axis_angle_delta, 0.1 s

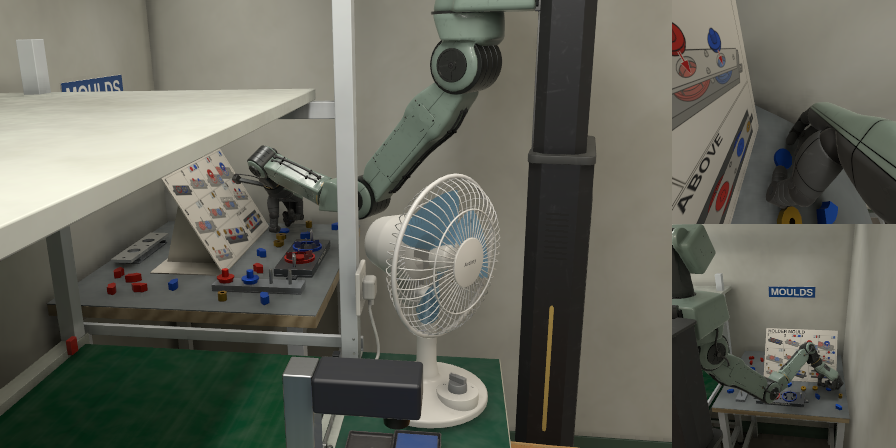R 657 -324 806, 0 0 -100, -9 -100 0, 25, tips 22 26 129, 22 87 130, 8 52 89, -13 49 79. Base. Camera -149 1437 1371, 33 -90 -27, -94 -33 -3

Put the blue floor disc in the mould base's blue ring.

position: 0.0 0.0 -0.9; gripper: 1.8; thumb: 0.0 0.4 0.0; index: 0.0 -0.4 0.0; middle: 0.0 0.0 0.0; ring: 0.0 0.0 0.0
